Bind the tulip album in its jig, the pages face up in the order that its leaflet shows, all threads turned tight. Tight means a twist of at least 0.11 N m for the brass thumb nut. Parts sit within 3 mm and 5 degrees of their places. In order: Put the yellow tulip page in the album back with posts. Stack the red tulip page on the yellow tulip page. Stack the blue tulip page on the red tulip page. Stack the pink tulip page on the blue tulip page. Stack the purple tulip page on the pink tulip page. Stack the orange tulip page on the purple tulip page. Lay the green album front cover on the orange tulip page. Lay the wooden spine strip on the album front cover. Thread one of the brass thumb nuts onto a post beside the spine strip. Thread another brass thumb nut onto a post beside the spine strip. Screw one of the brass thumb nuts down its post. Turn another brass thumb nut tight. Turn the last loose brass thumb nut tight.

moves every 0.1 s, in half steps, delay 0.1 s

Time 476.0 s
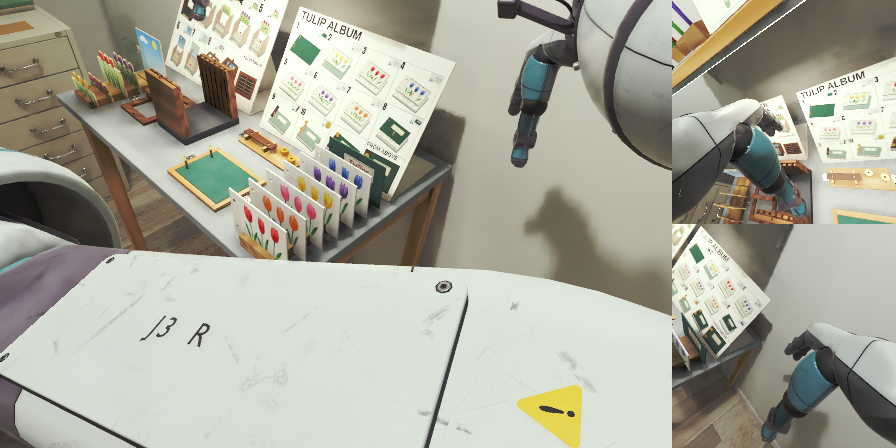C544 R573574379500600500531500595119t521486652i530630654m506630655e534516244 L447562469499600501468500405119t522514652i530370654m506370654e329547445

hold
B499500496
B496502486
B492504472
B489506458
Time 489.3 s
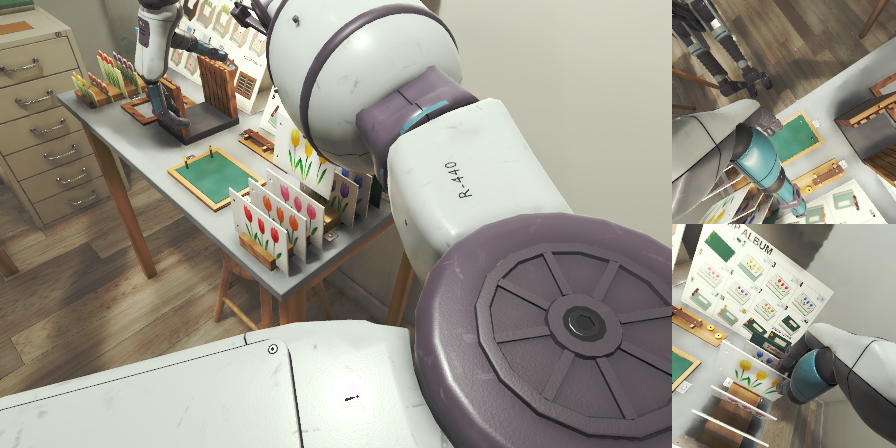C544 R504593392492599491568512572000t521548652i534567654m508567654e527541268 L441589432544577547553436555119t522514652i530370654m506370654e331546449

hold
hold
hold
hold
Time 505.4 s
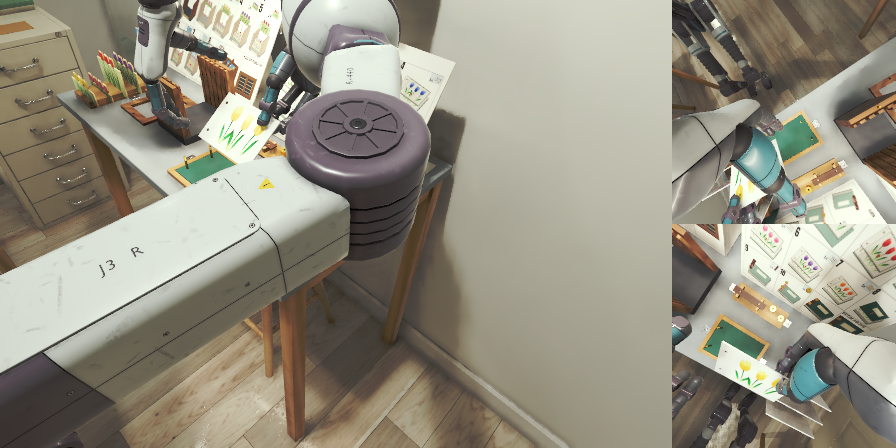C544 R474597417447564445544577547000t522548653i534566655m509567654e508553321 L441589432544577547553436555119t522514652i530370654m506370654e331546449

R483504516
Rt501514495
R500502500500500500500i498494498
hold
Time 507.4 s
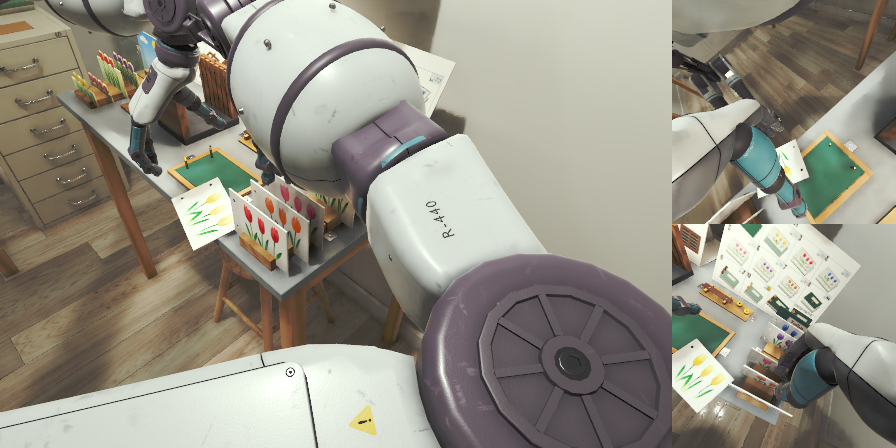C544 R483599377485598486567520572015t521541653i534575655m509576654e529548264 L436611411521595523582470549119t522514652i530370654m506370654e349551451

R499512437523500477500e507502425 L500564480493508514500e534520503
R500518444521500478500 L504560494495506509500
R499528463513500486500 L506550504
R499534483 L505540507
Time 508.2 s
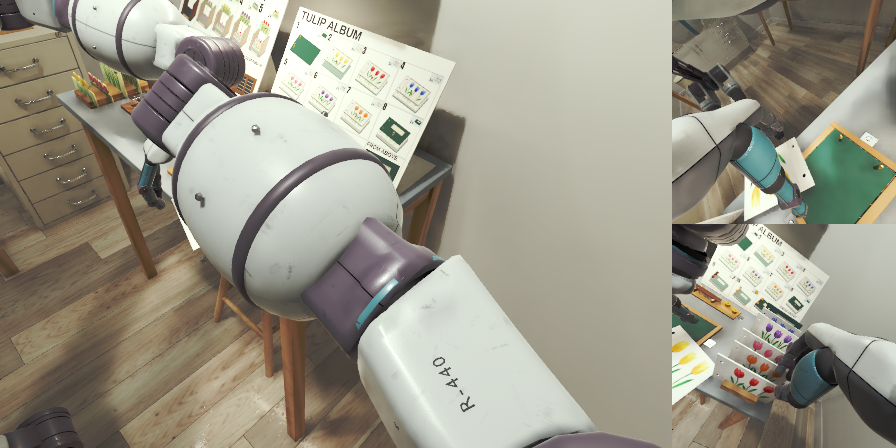C544 R484606366501600502568498573015t521541653i534575655m509576654e531553249 L437627409515597518586478547119t522514652i530370654m506370654e355558451

hold
hold
L501500502
L501500502
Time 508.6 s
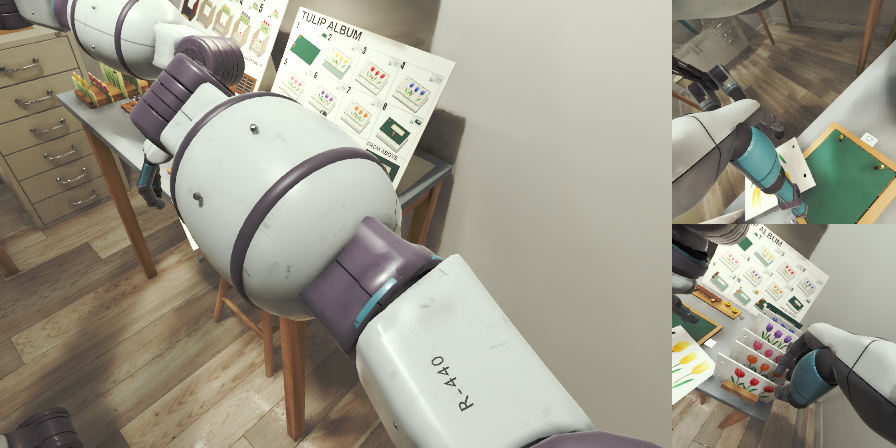C544 R484606366501600502568498573015t521541653i534575655m509576654e531553249 L437627409515597519586478547119t522514652i530370654m506370654e355558451

L501500502
hold
hold
L503516503
L507532506
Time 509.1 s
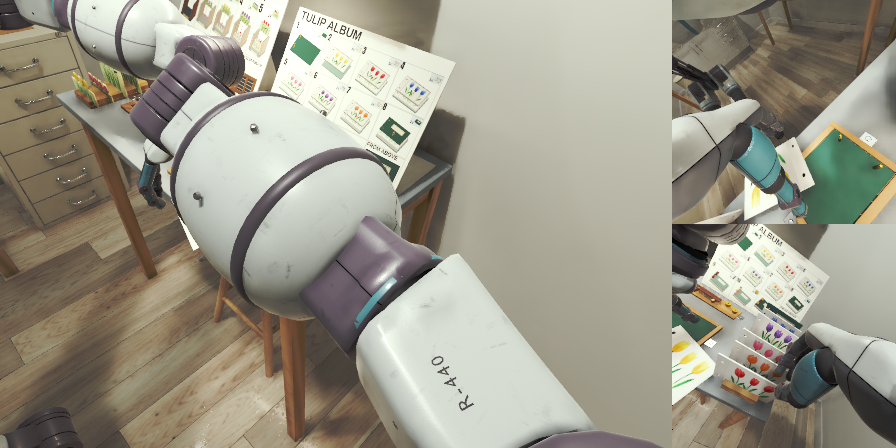C544 R484606366501600502568498573015t521541653i534575655m509576654e531553249 L437628410515597519586478547119t522514652i530370654m506370654e355558451

L507538506e503510501
L504532505
L503518503
L500508500
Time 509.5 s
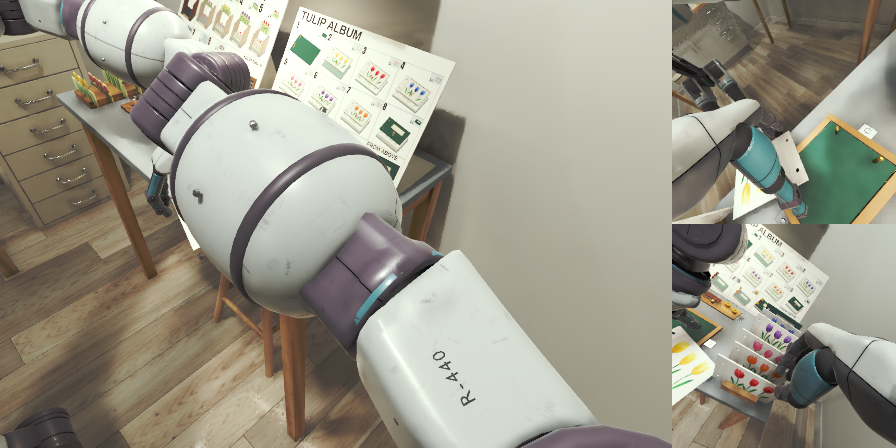C544 R484607366501600501568498573015t521541653i534575655m509576654e531552249 L438635411515597518586478547119t522514652i530370654m506370654e356561451

L500498500499498498500
L500500500
hold
hold
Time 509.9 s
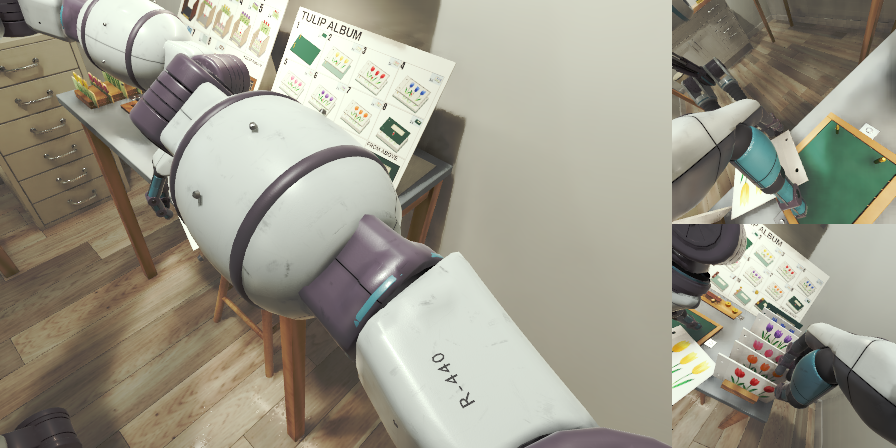C544 R484606366501600502568498573015t521541653i534575655m509576654e531552249 L438635411515597518585478548119t522514652i530370654m506370654e356561451

L501504502
L501508502
L501510502
L501508502
L501506502
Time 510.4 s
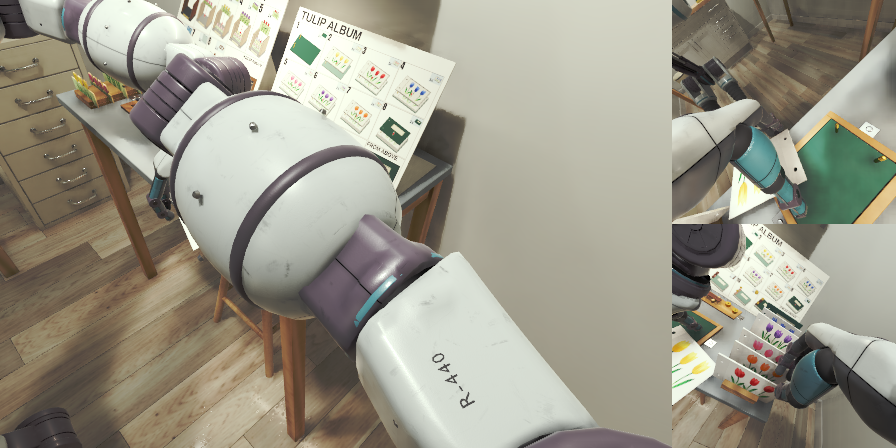C544 R484606366501600502568498573015t521541653i534575655m509576654e531552249 L438637411515597518585478548119t522514652i530370654m506370654e356562451

hold
hold
Lt500499500i500501500m500502500
Lt500495501i500505501m500505500
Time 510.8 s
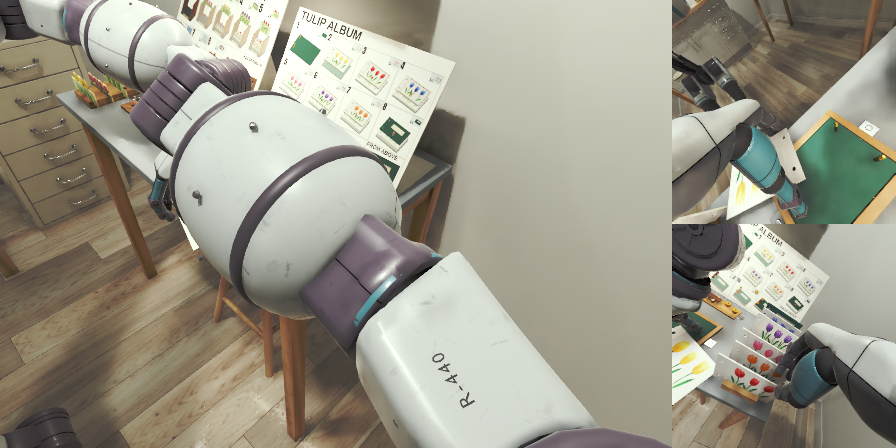C544 R484606366501600502568498573015t521541653i534575655m509576654e531552249 L439637411515597518585478548119t522513652i530371654m506370654e356562451

Lt500492501i500508501m500508500
Lt500490501i500510501m500510500
Li500510500m500511500
Lt500495500i500504500m500505500
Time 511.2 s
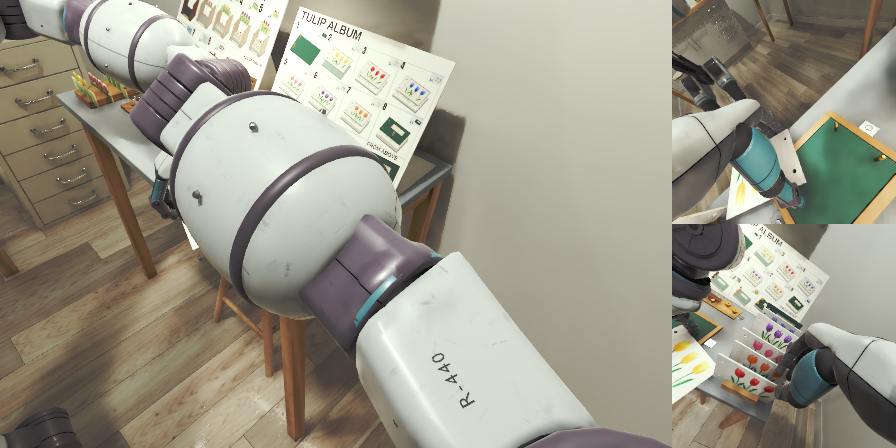C544 R484606366501600502568498573015t521541653i534575655m509576654e531552249 L438637411515597518585478548103t522504653i530382655m506381654e356562451

Lt500497501i500499500m500499500
Lt500491501i500500501m500499500
Lt500488502i500505501m500502500
Lt500488501i500508501m500505500
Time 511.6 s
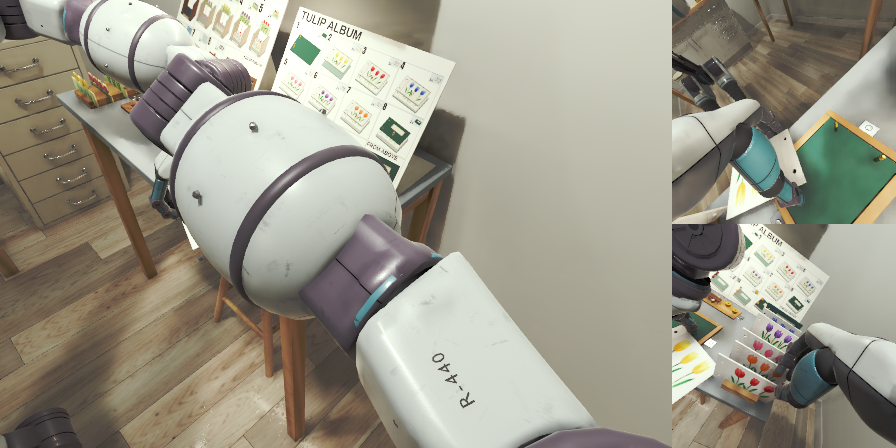C544 R484606366501600502568498573015t521541653i534575655m509576654e531552249 L438637411515597518585478548101t522501654i530381655m506379654e356562451

Li500509501m500506500
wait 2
L495490504
L493478509
L494468518
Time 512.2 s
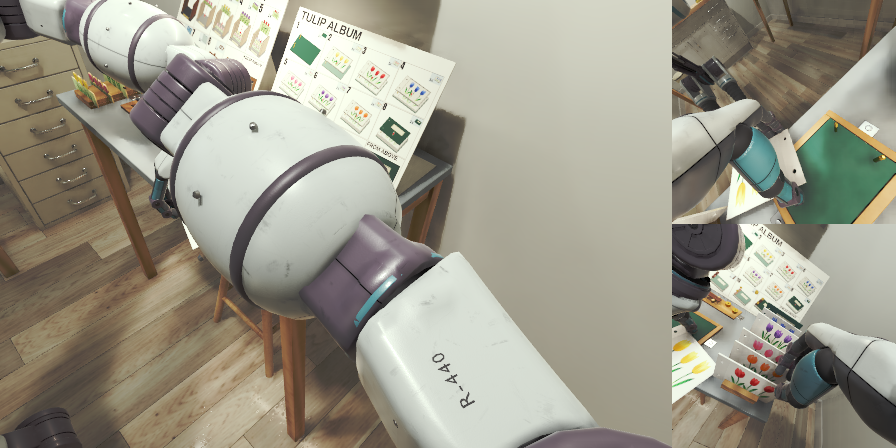C544 R484606366501600502568498573015t521541653i534575655m509576654e531552249 L438636412515597518585478547100t522502653i530382655m506381654e354561451

L497462523
L498456531e488478498
L501454537499498503500e485476500
L499460544495494504500e485484500
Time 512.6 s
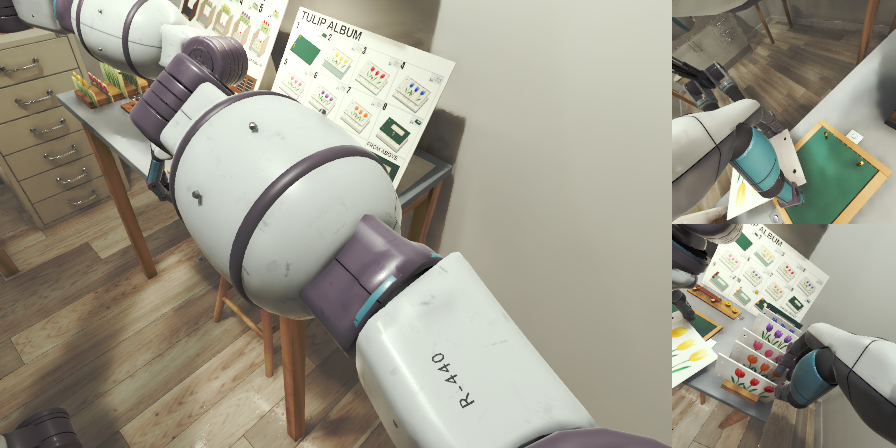C544 R484606366501600502568498573015t521541653i534575655m509576654e531552249 L437627417515597518585478548100t522502653i530382655m506381654e351557451

L499470548490488507500
R500500500 L497486549489482509500
L497496545489480509500
L496502541487482510500
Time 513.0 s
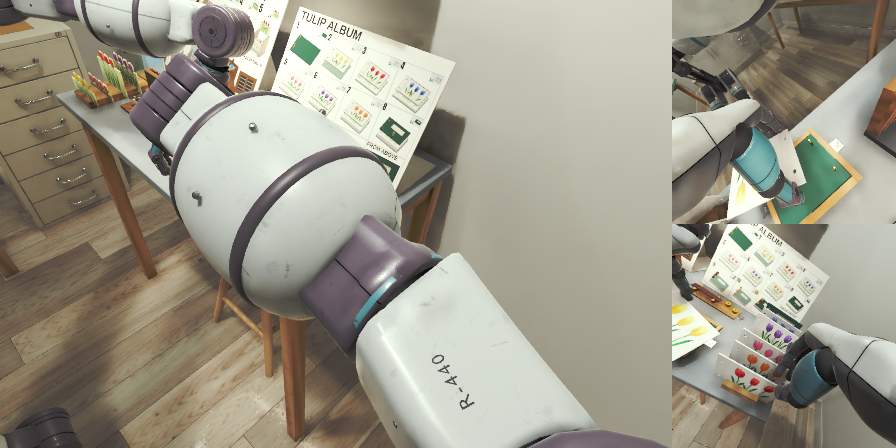C544 R484606366501600502568498573015t521541653i534575655m509576654e531552249 L436622427508599512581486558100t522502653i530382655m506381654e349557451

L496504541486482508500
L494504542488482507500e500502500
L495506539489482509500
L498516527493488505500
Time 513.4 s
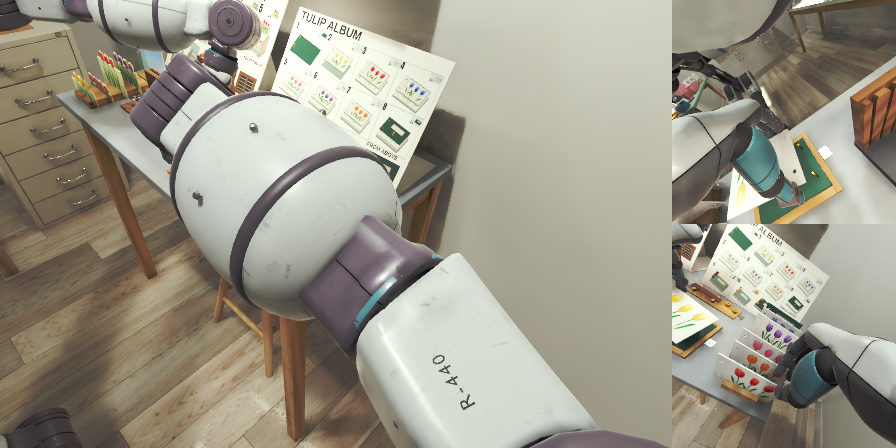C544 R484606366501600502568498573015t521541653i534575655m509576654e531552249 L435622436501600502572498569100t522502653i530382655m506381654e349559451

L499528513497494503500
L499520503
L500506500
hold
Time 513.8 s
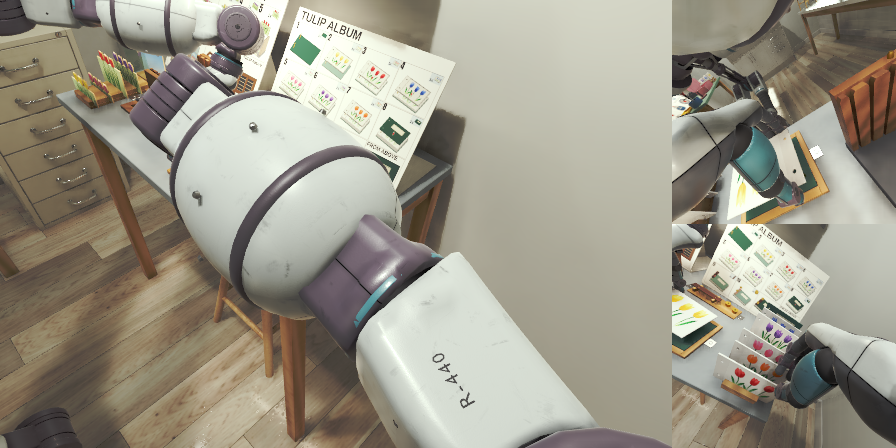C544 R484607366501600501568498573015t521541653i534575655m509576654e531552249 L435627438498600499569502572100t522502653i530382655m506381654e350561452

hold
hold
hold
R501514502 L497504499499498498500
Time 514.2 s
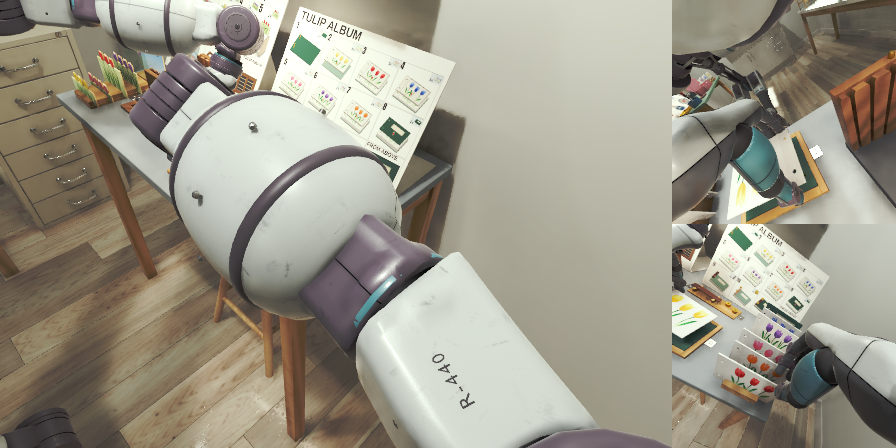C544 R484606366501600501568498573015t521541653i534575655m509576654e531552249 L435626438498600499569502572100t522502653i530382655m506381654e350561452

R500526504498498501500 L497508497498496496500
R499532503 L497510497
R501530502 L497508497497498499500
R500528500 L498504496497498499500
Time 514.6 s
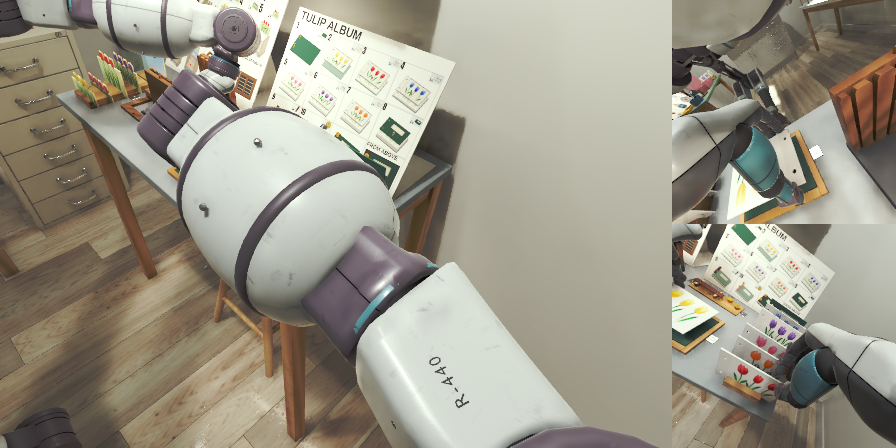C544 R484613366500600500567499574015t521541653i534575655m509576654e531556250 L434628438500600498568501574100t522502653i530382655m506381654e348562452

R500524500
R500516500
hold
hold
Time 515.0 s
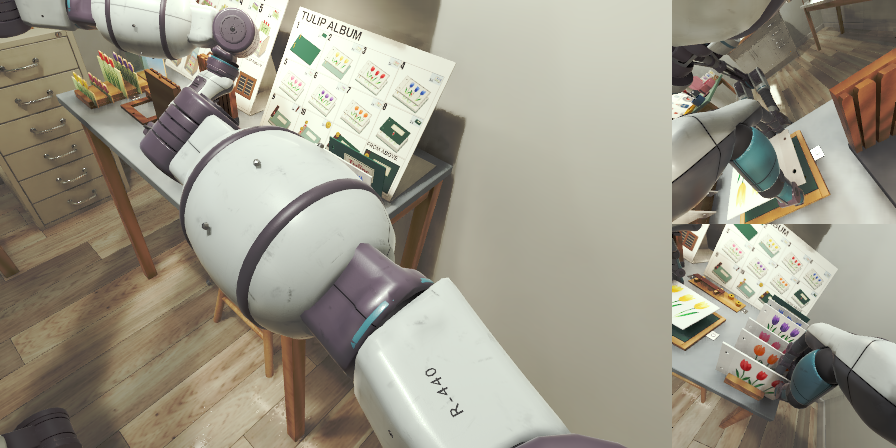C544 R483615366501600501567499574013t521541653i534575655m509573653e531558250 L434628437501600498567501574100t522502653i530382655m506381654e347562452

Rt500503500i500498500m500501502
Rt500506500i500494500m500498501
Rm500497501
Rt500505500i500494500m500496500
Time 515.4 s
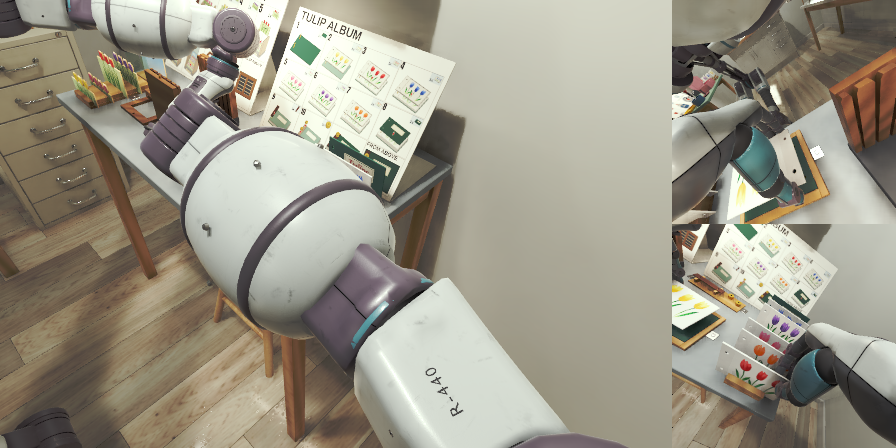C544 R483616366501600501567499574005t521545653i534571655m509570654e531558250 L434628437501600498567501574100t522502653i530382655m506381654e347562452

Rt500505500i500494500m500496501
Rt500505500i500495500m500496500
Rt500504499i499498499m500499499
Rt501509496i498496497m500497497
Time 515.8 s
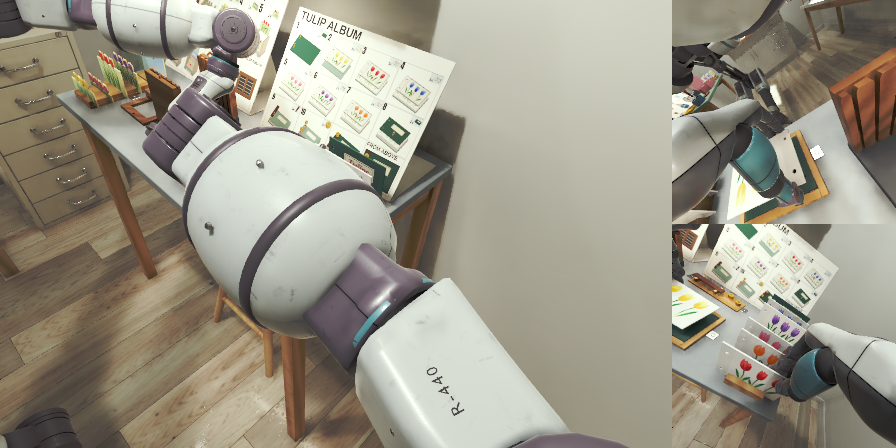C544 R484616366501600501567499574000t521547654i534567656m509567655e531558250 L434628437501600498567501574100t522502653i530382655m506381654e347562452

Rt502515494i498494497m499495496
Ri498493497m499494497
Rt502514495i498492497m499493497
hold
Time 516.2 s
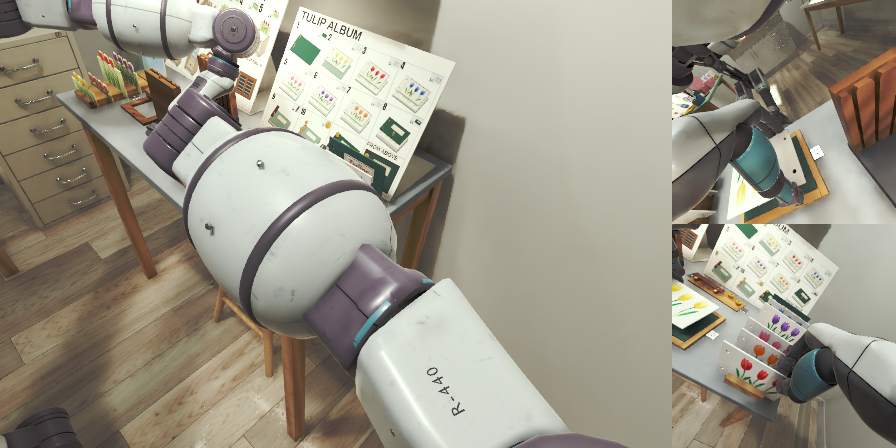C544 R484616366500600501567499574000t521549653i533568654m508567654e531558250 L434628437500600498567501574100t522502653i530382655m506381654e347562452

hold
Rm500494497
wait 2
L500502500
L500508500
L500512500
L500512500
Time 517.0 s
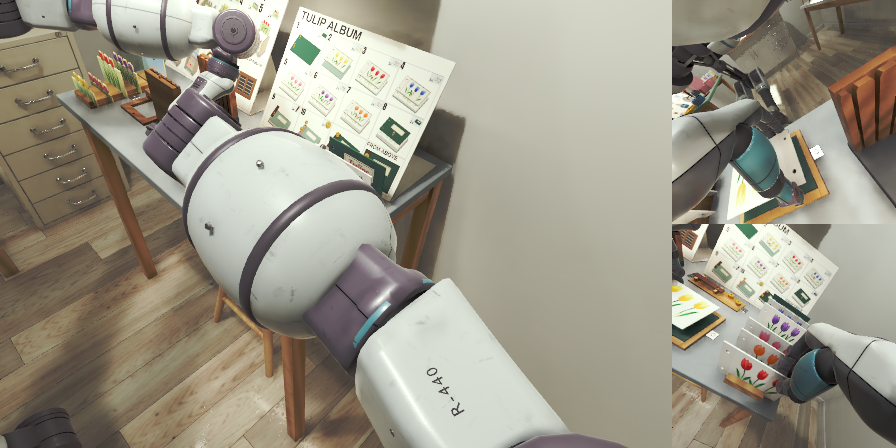C544 R484616366501600501567499574000t521549653i533568654m509567654e531558250 L434629437500600498567502574100t522502653i530382655m506381654e347563452

L500510500
L500510500
L500510500
L500510500t500492501i500505501m500503500
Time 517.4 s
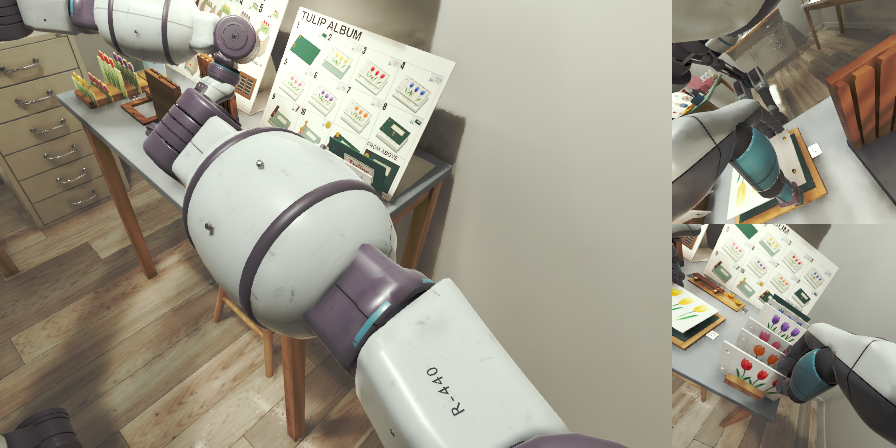C544 R484616366501600501567499574000t521549653i533568654m509567654e531558250 L434632437500600498567501574100t522502653i530382655m506381654e347564452

L500506500t500498500i500501500m500501500
Lt500501500i500499500m500499500
hold
Lt500501500i500499500m500499500
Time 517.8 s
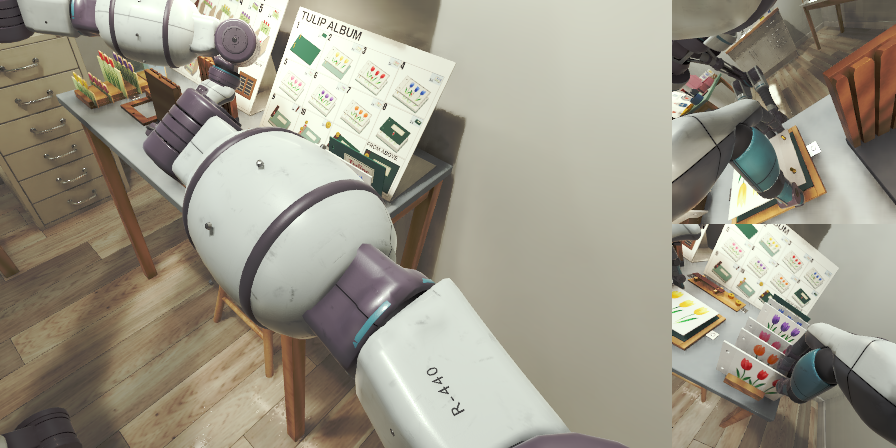C544 R484616366500600501567499574000t521549653i533568654m509567654e531558250 L434633437501600498567501574103t522504653i530381655m506380654e348564452

Li500499500m500499500
Lt500503500i500497500m500496500
Lt500506500i500495500m500495500
Lt500505500m500497500
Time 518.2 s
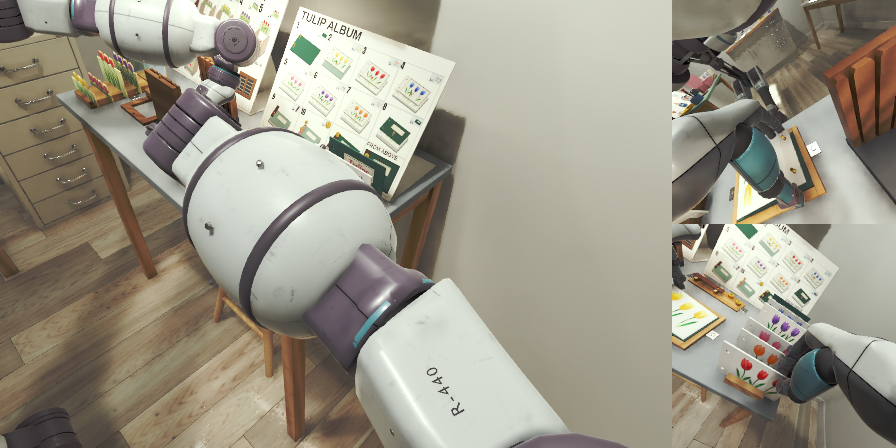C544 R484616366500600501567499574000t521549653i533568654m509567654e531558250 L434633437501600498567501574108t522506653i530378655m506377654e348564452

Lt500502500
hold
hold
R500480500e499484498 L500478500t500502500i500498500m500498500e496484500
R500456500e497470499 L502454499504500498500t500504499i500495499m500495500e497472499
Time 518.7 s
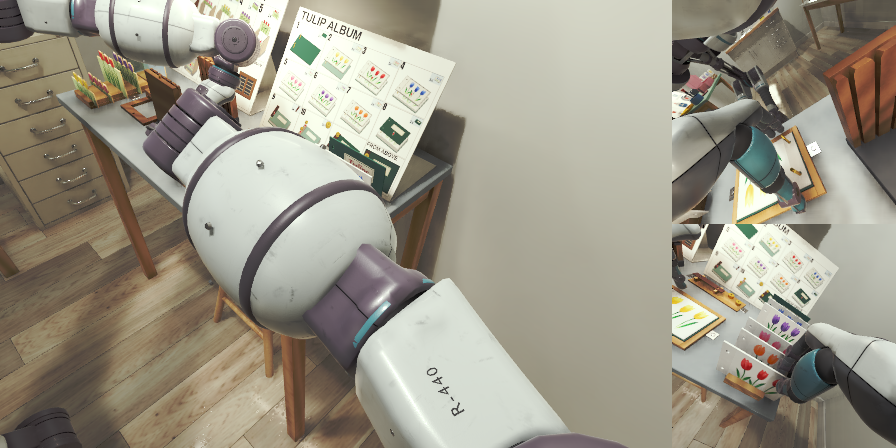C544 R484616366500600501567499574000t521549653i533568654m509567654e531557250 L434633437500600498567502574115t522510653i530375655m506375654e347563452

R498442501499500503500e494464502 L504434494511500491500t500504499
R495436504495500504500t501513495i499493497e495462509 L504430489517500484500e487484499
R492424517491500508500e494454527 L506432489522502480500e469470498
R489414531485502515500e489448546 L508436488525502476500e463460496
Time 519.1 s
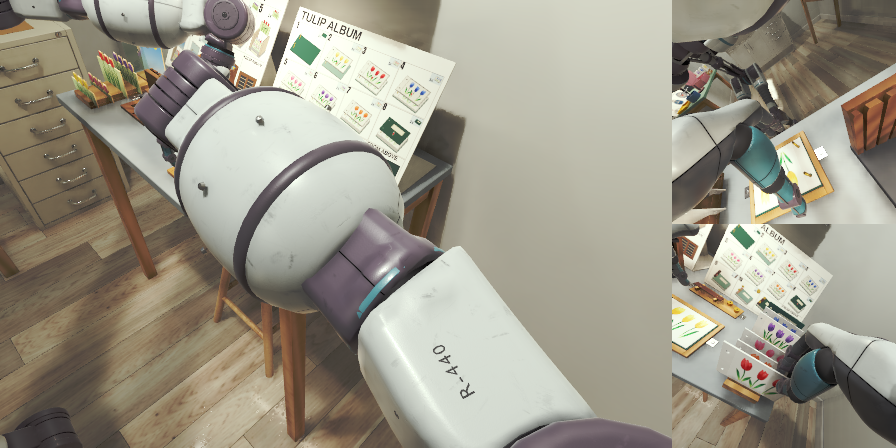C544 R483603367498600498567502574000t521549653i533567654m509567654e530548252 L435619436508599507567489573119t522514652i530371654m506370654e343557451

R490424548479502522500e487454566 L508436488527500476500e466466497
R492446562473500524500 L507438486527500476500e467474494
R497478573472500527500 L510440487527502476500e472476495
R501504578472500527500 L511440489527502476500e473474494
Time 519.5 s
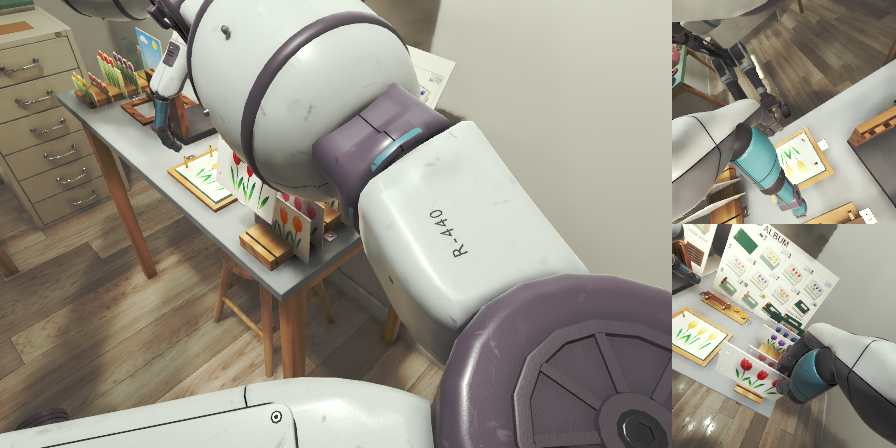C544 R480588377482597482566525571000t521549652i534567654m509567654e527541269 L438605434527592527563462568119t522514652i530372654m506370654e336550450

R503518579474500526500 L510442487525502476500
R505522578473500524500 L510446487524500479500
R503520579473500524500 L507458491519500483500
R503522579473500524500 L504472494512502488500
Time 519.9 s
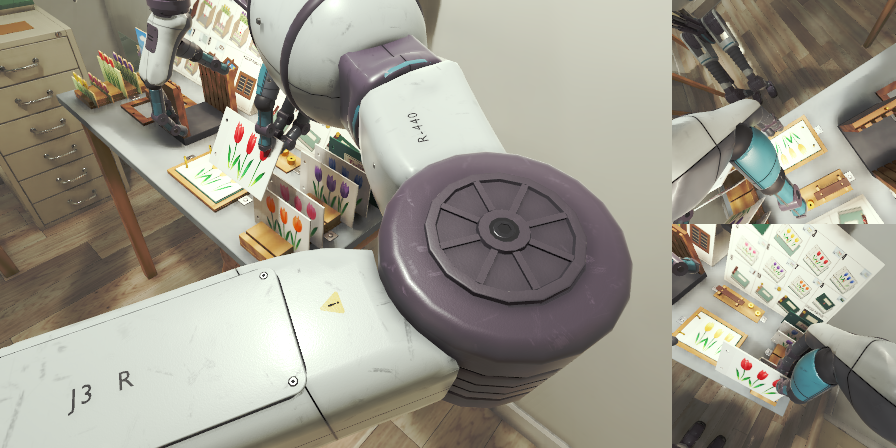C544 R480592394464585462558552562000t521549652i534567654m509567654e522545292 L441592432541580544555440558119t522514652i530372654m506370654e332546449

R499522579475500524500 L502486499
R494524579477500523500e450522606 L500496500501500497500
R482520571483500516500e450516591 L500500500
R470516561491500508500e455510572
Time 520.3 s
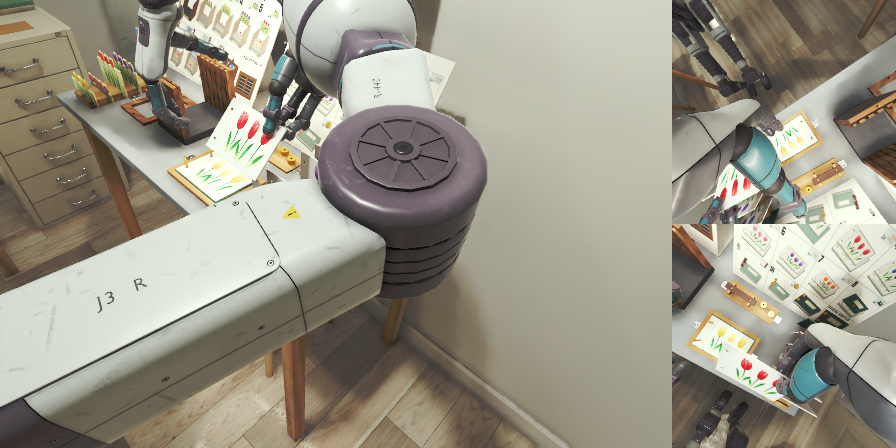C544 R479596410450568447546573550000t521549652i534567654m509567654e512551314 L441589432545576547553435555119t522514652i530372654m506370654e331546449

R465510545497500503500
R470508530
R483506516
hold
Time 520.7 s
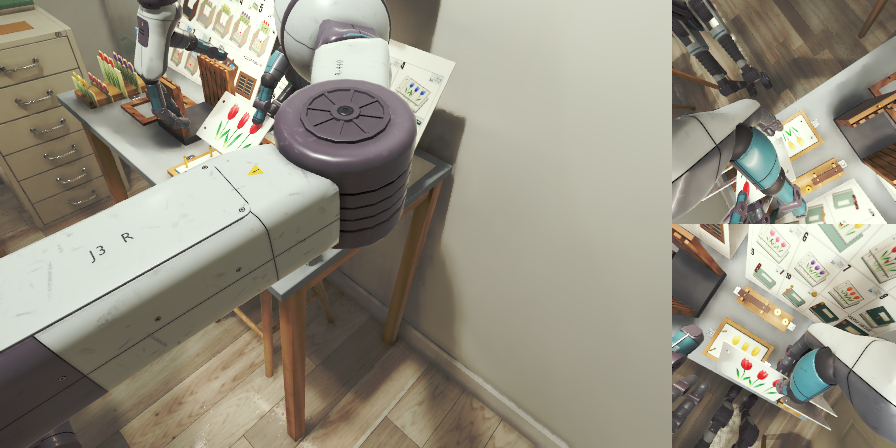C544 R472598419448565445544576548000t521549652i534567654m509567654e506552322 L441589432545576547553435555119t522514652i530372654m506370654e331546449

hold
hold
hold
hold
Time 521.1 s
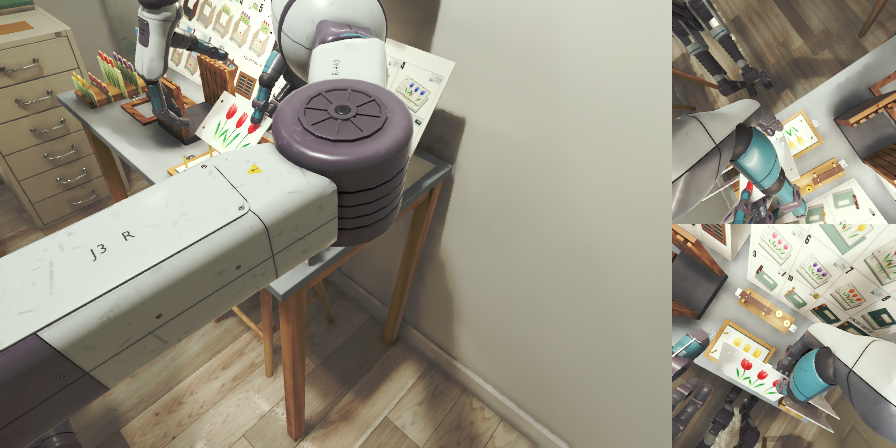C544 R472598419448566445544575548000t521549652i534567654m509567654e506552322 L441589432545576547553435555119t522514652i530372654m506370654e331546449

R498500501
hold
hold
R500498500498500501500
hold
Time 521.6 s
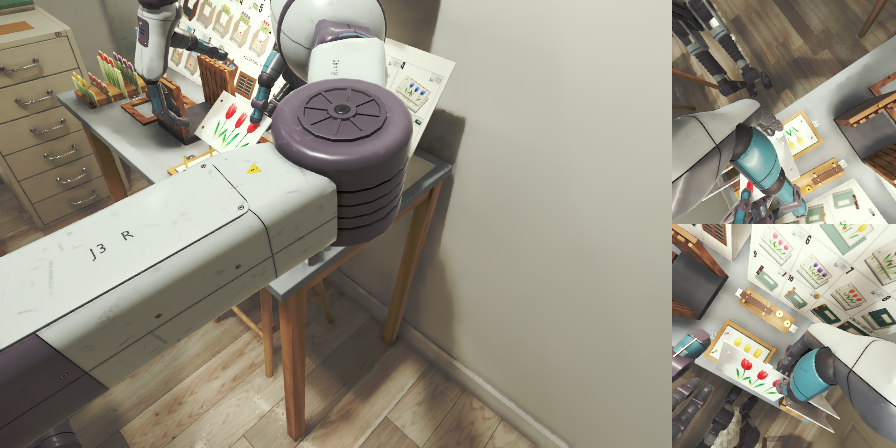C544 R472598419448565445544576548000t521549652i534567654m509567654e506552323 L441589432545576547553435555119t522514652i530372654m506370654e331546449

R500500500
hold
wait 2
Ri499494498m499493497
hold
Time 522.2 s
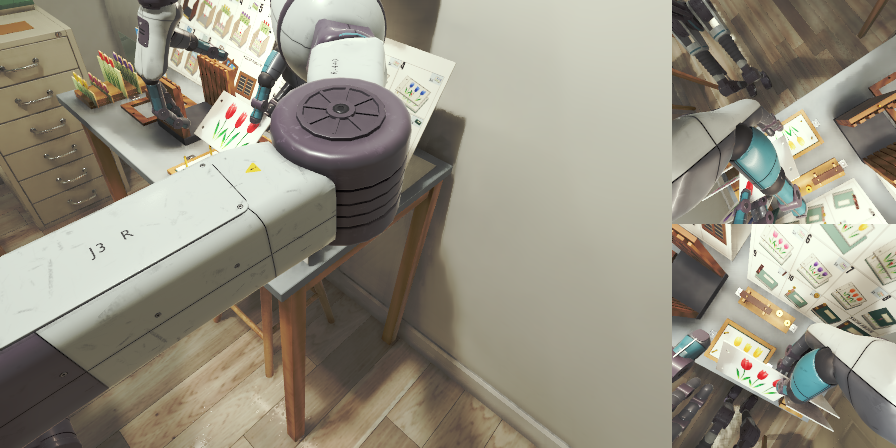C544 R472598419448565445544576548000t521549652i534567654m509567654e506552323 L441589432545576547553435555119t522514652i530372654m506370654e331546449

hold
hold
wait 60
L507516491496500502500
L514532481494500502500
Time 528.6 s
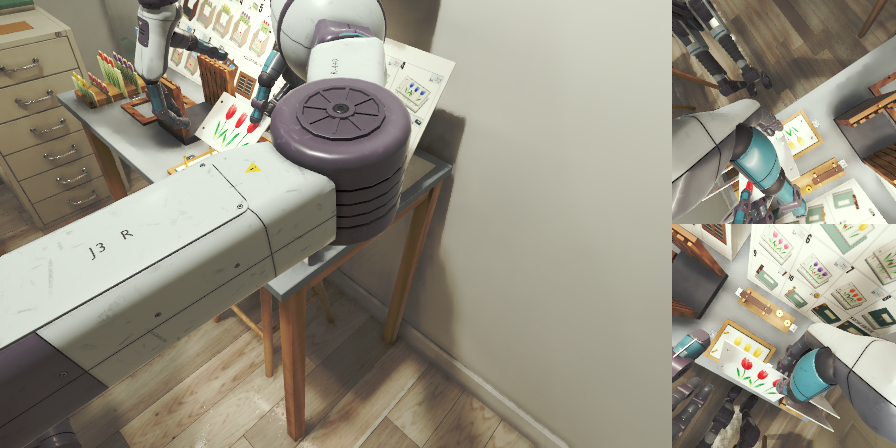C544 R472598419448565445544576548000t521549652i534568654m509567654e506552323 L441589432545577546553436555119t522514652i530372654m506370654e332546449

L517540480494500501500
L520538485494500501500
L516532497
L513526505e509500501
